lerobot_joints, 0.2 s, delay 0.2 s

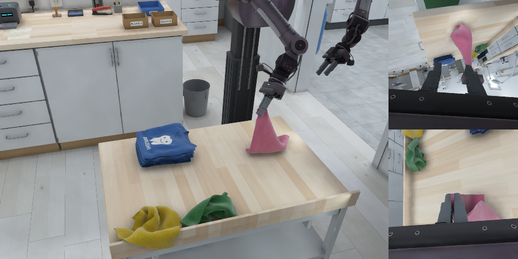R joints 106 3 -145 76 -69 -3 80, 608 -237 995, 32 -57 -75, -92 1 -40, 3. L joints 86 84 -117 124 -17 14 31, 421 150 1030, 32 -77 -56, 92 11 37, 40. Torso joints 832. Base. Camera 1658 -819 1713, -79 24 -56, 28 96 2
{"right_j1.pos": 106.2, "right_j2.pos": 2.7, "right_j3.pos": -145.2, "right_j4.pos": 76.4, "right_j5.pos": -68.6, "right_j6.pos": -2.6, "right_j7.pos": 79.7, "right_grip.pos": 3, "left_j1.pos": 86.1, "left_j2.pos": 83.8, "left_j3.pos": -116.6, "left_j4.pos": 124.5, "left_j5.pos": -16.8, "left_j6.pos": 13.9, "left_j7.pos": 31.0, "left_grip.pos": 37, "t1.pos": 832.4, "forward.pos": 0.0, "left.pos": 0.0, "turn_left.pos": 0.0}

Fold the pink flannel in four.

{"right_j1.pos": 100.5, "right_j2.pos": 11.6, "right_j3.pos": -140.8, "right_j4.pos": 73.6, "right_j5.pos": -62.2, "right_j6.pos": -11.9, "right_j7.pos": 69.6, "right_grip.pos": 0, "left_j1.pos": 86.0, "left_j2.pos": 83.7, "left_j3.pos": -116.7, "left_j4.pos": 124.3, "left_j5.pos": -16.7, "left_j6.pos": 14.0, "left_j7.pos": 30.9, "left_grip.pos": 37, "t1.pos": 833.4, "forward.pos": 0.0, "left.pos": -0.1, "turn_left.pos": 0.0}
